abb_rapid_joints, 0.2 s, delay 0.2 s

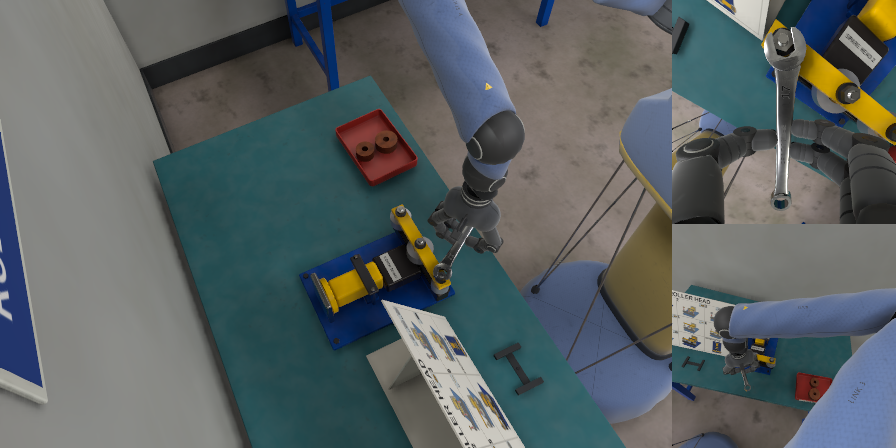R joints 111 31 -120 134 -66 -1 -116, 535 -128 110, 3 -4 -100, 57 -82 5, 12, tips 0 -18 158, 15 16 160, -15 16 160. Torso joints 751. Base. Camera 909 352 1182, -11 -50 -86, -93 35 -8
MoveAbsJ [111.1,30.5,-120.5,134.2,-66.4,-1.2,-115.6], vmax, fine, tool0;
g_MoveTo 12.2;
Set_thumb [0.0,-18.4,157.6];
Set_index [15.2,16.2,159.6];
Set_middle [-15.2,16.4,160.1];
Set_torso [750.8];
Set_base [0.0,0.0,0.0];

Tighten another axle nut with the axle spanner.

MoveAbsJ [110.0,23.7,-118.0,133.6,-68.0,0.8,-82.6], vmax, fine, tool0;
g_MoveTo 0.0;
Set_thumb [0.0,-10.7,153.9];
Set_index [15.2,7.5,154.9];
Set_middle [-15.2,7.3,155.0];
